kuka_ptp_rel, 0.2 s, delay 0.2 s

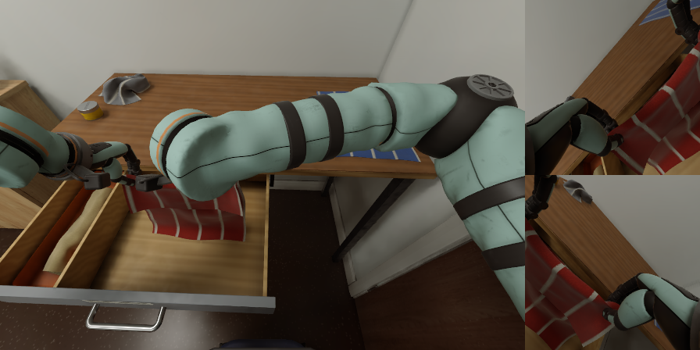R joints 111 27 -73 110 106 -125 150, 456 71 211, 0 0 -100, 100 -5 0, 0, tips 13 37 102, 17 47 104, 3 47 104. L joints 55 88 -25 137 97 -96 92, 464 259 211, 0 0 -100, -100 5 0, 0, tips 13 -35 103, 17 -47 105, 4 -49 104. Torso joints 148. Base. Head 0 36. Camera 213 2 531, 64 0 -77, 0 -100 0

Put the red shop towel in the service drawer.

R: PTP_REL {A1 -2.35, A2 -0.40, A3 -0.24, A4 -1.53, A5 -4.02, A6 1.16, A7 -2.45}
L: PTP_REL {A1 -1.27, A2 -2.51, A3 -0.95, A4 -2.08, A5 -4.06, A6 1.22, A7 -1.89}
L: GRIP(0.0)
